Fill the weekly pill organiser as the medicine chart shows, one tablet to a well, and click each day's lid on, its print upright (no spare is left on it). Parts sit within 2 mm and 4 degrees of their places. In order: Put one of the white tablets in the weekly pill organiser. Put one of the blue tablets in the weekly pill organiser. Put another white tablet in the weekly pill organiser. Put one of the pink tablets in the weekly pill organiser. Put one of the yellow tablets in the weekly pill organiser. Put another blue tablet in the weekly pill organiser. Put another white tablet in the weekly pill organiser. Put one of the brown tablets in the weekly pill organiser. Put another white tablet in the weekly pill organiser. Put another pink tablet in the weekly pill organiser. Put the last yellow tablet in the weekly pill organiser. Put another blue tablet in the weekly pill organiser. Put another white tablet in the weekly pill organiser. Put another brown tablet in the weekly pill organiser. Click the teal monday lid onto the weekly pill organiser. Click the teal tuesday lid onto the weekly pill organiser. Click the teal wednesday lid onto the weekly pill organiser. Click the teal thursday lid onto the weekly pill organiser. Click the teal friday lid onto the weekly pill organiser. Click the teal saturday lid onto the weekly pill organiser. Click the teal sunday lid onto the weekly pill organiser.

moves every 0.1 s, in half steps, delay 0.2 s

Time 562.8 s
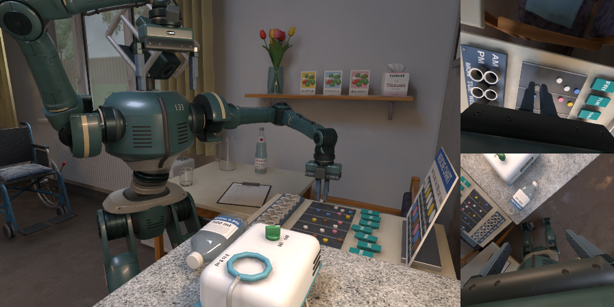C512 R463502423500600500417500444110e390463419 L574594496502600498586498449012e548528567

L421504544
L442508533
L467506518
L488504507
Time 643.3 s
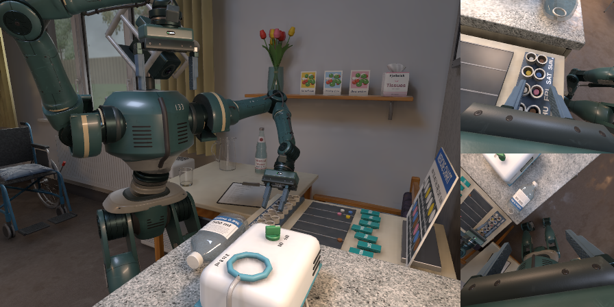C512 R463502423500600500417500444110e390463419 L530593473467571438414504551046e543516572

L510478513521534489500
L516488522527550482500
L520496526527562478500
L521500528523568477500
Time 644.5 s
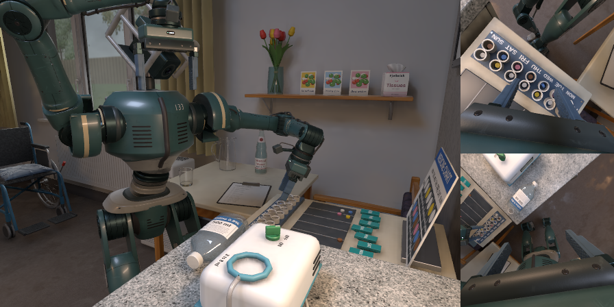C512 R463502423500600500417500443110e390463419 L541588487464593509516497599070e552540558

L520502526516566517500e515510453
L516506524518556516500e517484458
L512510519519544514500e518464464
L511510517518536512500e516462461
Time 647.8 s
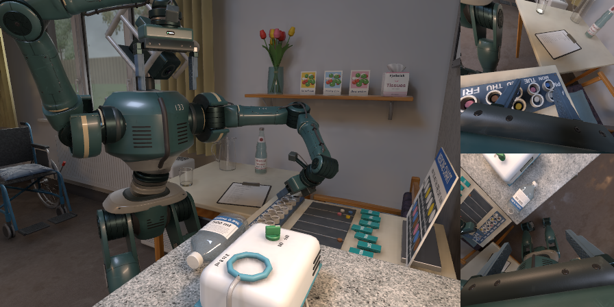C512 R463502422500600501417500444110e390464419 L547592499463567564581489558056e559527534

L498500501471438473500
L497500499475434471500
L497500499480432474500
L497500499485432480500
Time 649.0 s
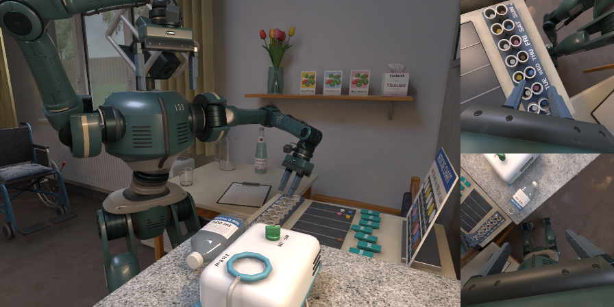C512 R463502423500600500417500444110e390463419 L545591499460589478454501589046e539533579

L498510501473438522500
L499514503476454516500e437526537
L498514501482472510500
L499508498491486504500
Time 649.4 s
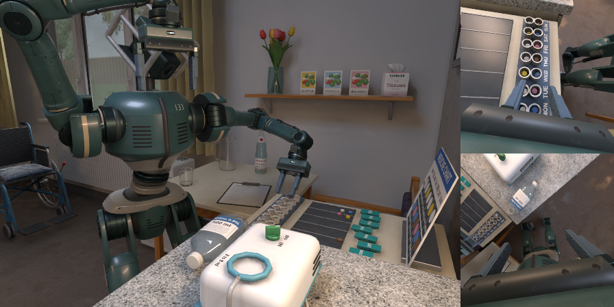C512 R463502423500600500417500443110e390463419 L545593499464576446419503558046e525538590

hold
hold
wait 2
L500512500
L499520498
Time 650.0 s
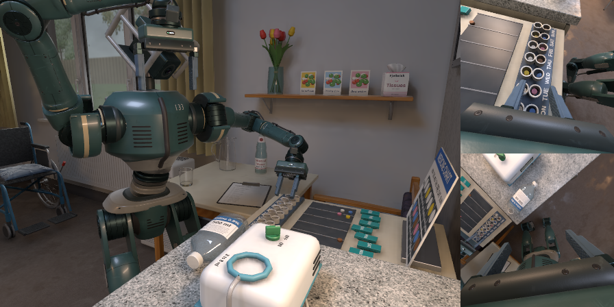C512 R463502423500600500417500444110e390463419 L545594499468571438414504550046e519541593

L499518498
L500510500
L500504500498500501500
L501502497496500502500
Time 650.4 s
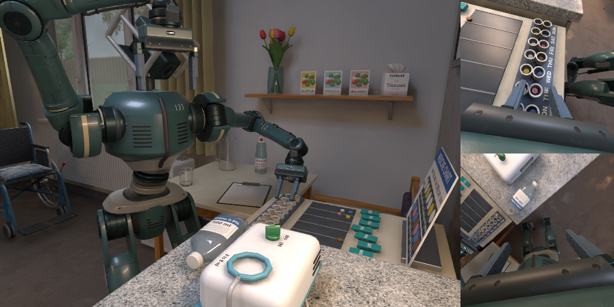C512 R463502423500600500417500444110e390463419 L545597499467571438414504550046e520540593

L503502497495502504500
L503502497495502504500
hold
L500500500
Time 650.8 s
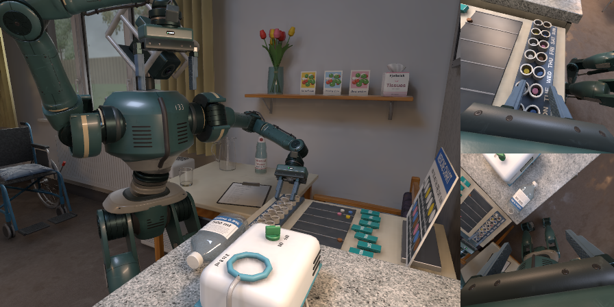C512 R463502423500600500417500444110e390463419 L545597498466569436414504551046e520541592

L499498503506500498500
L497498503508498494500
L496500502
L498504501502500499500
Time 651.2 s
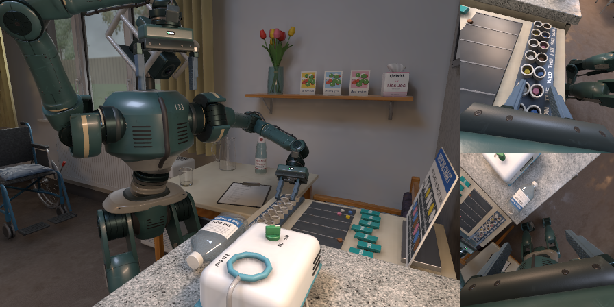C512 R463502423500600500417500444110e390463419 L545597498466569437414504551046e520541592

L502504499499502503500
L504502498497500503500
L503502497494500502500
L503502497494500502500
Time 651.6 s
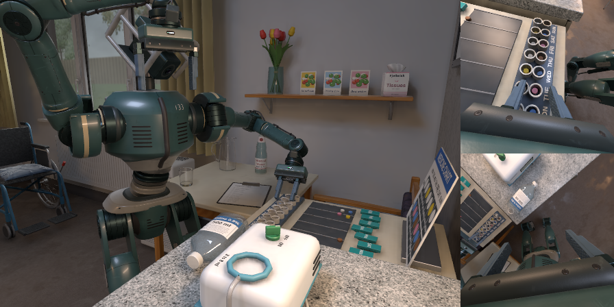C512 R463502423500600500417500444110e390463419 L545598499467571438414504551046e520540592

hold
L500498500
L500486500
L499476498
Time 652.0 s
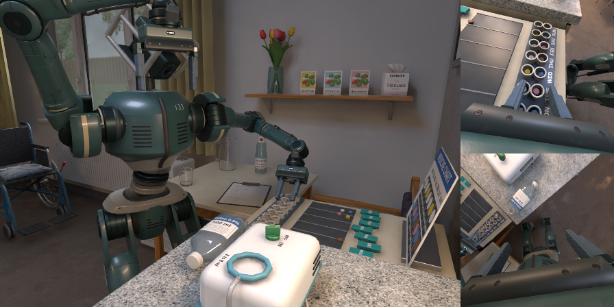C512 R463502423500600500417500443110e390463419 L545597498466568435414505550046e520541592

L499478498
L497486499500504500500
L491492499500510500500
L483494496500518500500e512504493
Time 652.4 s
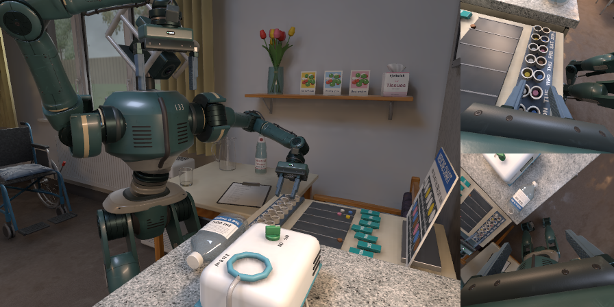C512 R463502423500600500417500444110e390463419 L545593498466569436414505551046e520540593

L476496495500528500500e524500485
L474498494502534499500e533496480
L471504493502536499500
L472508495502534499500
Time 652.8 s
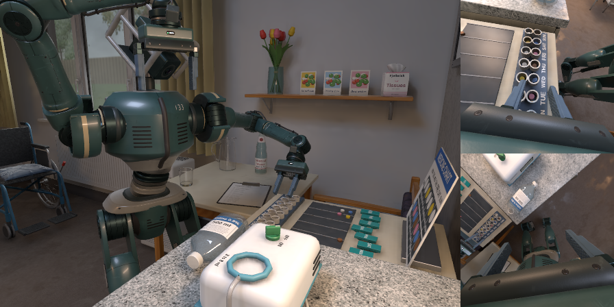C512 R463502423500600500417500444110e390463419 L541592497456569442423505564046e524540590

L477508497502526499500
L486508497500516500500
hold
hold
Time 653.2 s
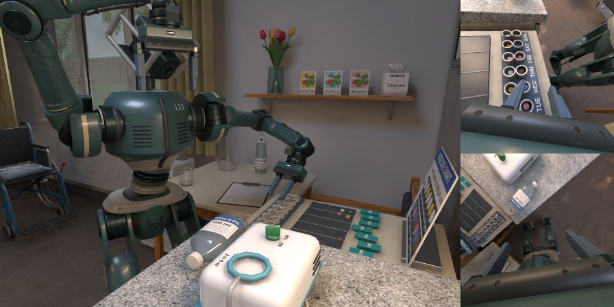C512 R463502423500600500417500444110e390463419 L536594496446570453438504578046e529538586

L500500500
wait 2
L499506498502500499500
L501510497
L501510497
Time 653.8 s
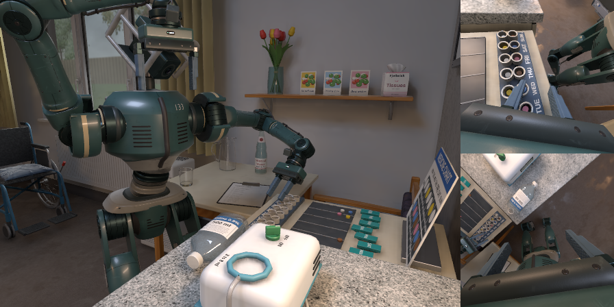C512 R463502423500600500417500444110e390463419 L535594496445570455440504580046e530538586

L500508500
hold
L497502503
hold
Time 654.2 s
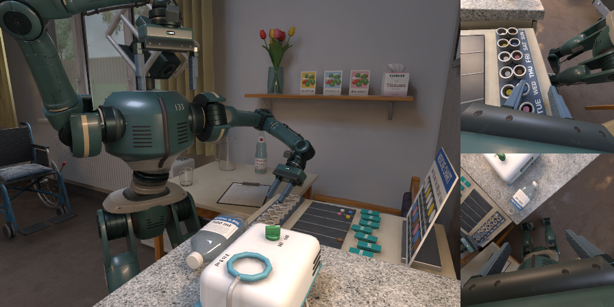C512 R463502423500600500417500444110e390463419 L535596496445570455440504580046e531538585

L497502503
hold
L498502501
hold
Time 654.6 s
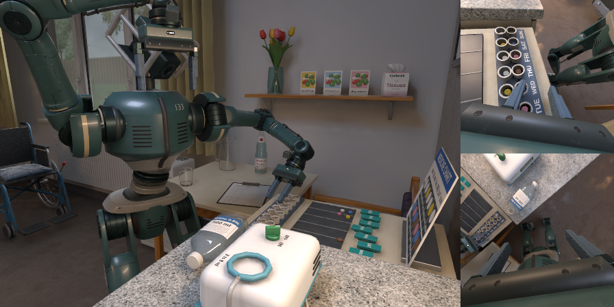C512 R463502423500600500417500444110e390463419 L535597496445570455440504580046e531538585

hold
hold
L502490499
L502480499
L500480500
